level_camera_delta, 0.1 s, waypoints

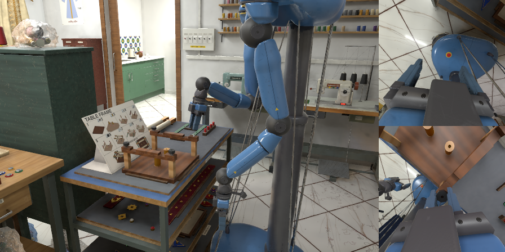R 21 460 1428, -21 97 -12, -49 0 87, 28. L 151 814 1131, 0 100 0, 15 0 99, 94. Base. Camera 1436, 0 30 95, 100 0 0

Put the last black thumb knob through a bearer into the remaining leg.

R502516502501500500473 L500500500 B500500500
